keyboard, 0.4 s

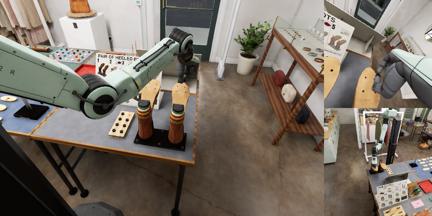R 110 448 726, 0 100 0, 51 0 86, 4, tips 22 38 129, 24 69 131, 8 54 76, -13 51 67. Base. Camera 714, 0 65 76, 100 -1 0

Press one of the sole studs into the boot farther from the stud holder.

> d7 f11 s1 x4
